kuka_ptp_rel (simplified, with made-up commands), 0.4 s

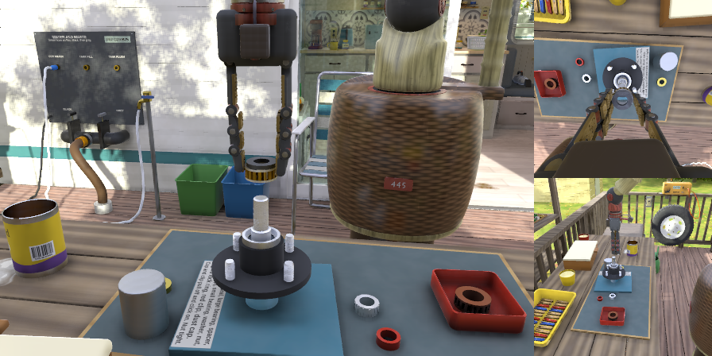R joints 18 23 25 84 0 48 -30, 620 -188 238, -1 0 -100, 21 -98 0, 41. Torso joints 266. Camera 1137 -26 400, -90 -27 -34, -28 96 -1

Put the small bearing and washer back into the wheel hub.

PTP_REL {A1 -0.41, A2 1.60, A3 0.09, A4 -1.32, A5 0.04, A6 -0.47, A7 0.37}
GRIP(33.0)
